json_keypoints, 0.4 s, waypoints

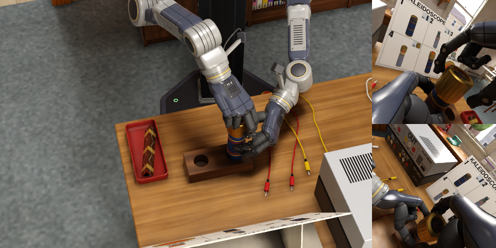R 578 -13 169, 0 -1 -100, 80 60 0, 61, tips 15 9 124, 24 84 125, 6 85 125, -10 40 64, -22 39 59. L 580 -14 97, 17 -91 -37, -98 -18 0, 35, tips 15 -21 124, 24 -71 126, 7 -72 125, -10 -43 56, -22 -42 51. Base. Camera 1470 -126 1311, -62 -1 -79, 4 100 -4
{"right": {"points": [577.9, -11.4, 288.6, 545.8, -36.9, 168.8, 610.3, 11.7, 168.4], "thumb": [14.8, 8.7, 124.0], "index": [23.7, 84.3, 125.3], "middle": [6.4, 84.5, 124.9], "ring": [-9.9, 39.9, 64.3], "little": [-21.7, 39.2, 59.0]}, "left": {"points": [560.1, 95.3, 141.9, 553.1, -19.2, 97.2, 607.3, -9.2, 97.1], "thumb": [14.9, -21.2, 124.2], "index": [23.6, -70.6, 125.6], "middle": [6.5, -72.1, 125.1], "ring": [-10.4, -43.1, 55.6], "little": [-21.9, -41.6, 50.7]}, "base": [0.0, 0.0, 0.000]}

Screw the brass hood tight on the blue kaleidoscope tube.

{"right": {"points": [579.4, -12.6, 289.0, 576.0, -53.6, 169.1, 582.3, 27.7, 168.9], "thumb": [14.8, 8.2, 124.0], "index": [23.7, 84.2, 125.3], "middle": [6.4, 84.3, 124.9], "ring": [-9.9, 39.9, 66.1], "little": [-21.1, 39.0, 58.2]}, "left": {"points": [560.0, 95.5, 142.3, 560.6, -17.4, 96.8, 600.5, -9.9, 96.9], "thumb": [17.4, -56.0, 112.2], "index": [21.7, -54.3, 121.3], "middle": [5.3, -52.9, 117.1], "ring": [-10.2, -42.6, 55.7], "little": [-21.5, -41.6, 50.7]}, "base": [0.1, -0.3, 0.000]}
